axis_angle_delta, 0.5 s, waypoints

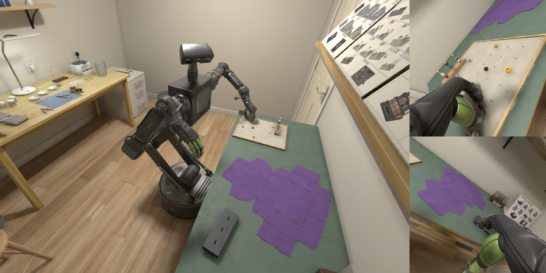R 254 -441 251, 0 0 -100, 100 0 0, 96, tips 15 -12 123, 21 106 124, 4 106 125, -13 107 122, -28 104 102. L 341 338 25, 1 0 -100, -93 36 -1, 22, tips 15 -28 124, 24 -65 125, 6 -66 125, -10 -40 66, -22 -39 60. Base. Camera 588 -1036 835, -32 73 -60, 89 45 6

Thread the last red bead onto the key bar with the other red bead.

right position: 0.0 0.0 0.0; rotation: -0.44 0.90 0.02 0.1
left position: -0.1 0.1 -0.3; rotation: -0.08 0.45 0.89 0.1; gripper: 1.1; thumb: 0.0 -0.6 0.0; index: 0.0 0.6 0.0; middle: 0.0 0.6 0.0; ring: 0.0 0.0 0.0; little: 0.0 0.0 0.0
base: 0.0 0.0 0.0
